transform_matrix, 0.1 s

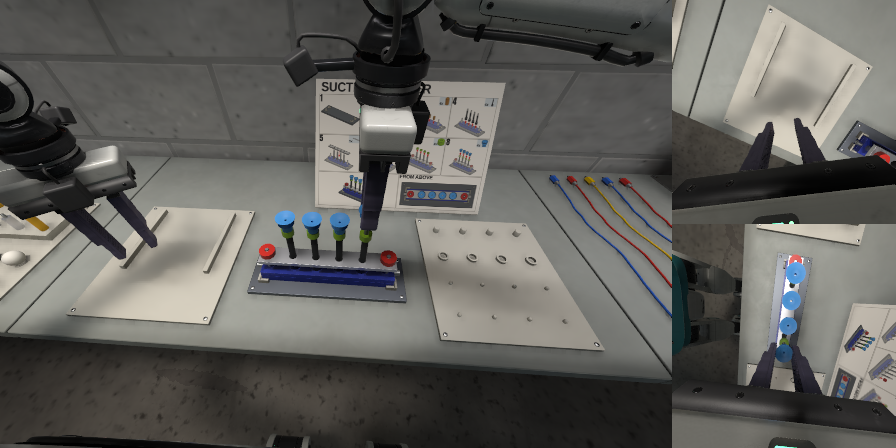R 414 -30 183, 0 0 -100, 100 -1 0, 27. L 396 377 99, 0 0 -100, 57 -82 0, 38. Base. Head 3 47. Camera 149 5 444, 68 4 -74, 6 -100 0
right matrix: 0.011 1.000 -0.001 0.414 1.000 -0.011 0.001 -0.030 0.001 -0.001 -1.000 0.183; gripper: 0.027
left matrix: 0.820 0.573 0.000 0.396 0.573 -0.820 0.001 0.377 0.000 -0.001 -1.000 0.099; gripper: 0.038
base: 0.000 0.000 0.000
head: 0.059 0.826

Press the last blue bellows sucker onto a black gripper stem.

right matrix: 0.012 1.000 -0.002 0.414 1.000 -0.012 0.001 -0.030 0.001 -0.002 -1.000 0.183; gripper: 0.015
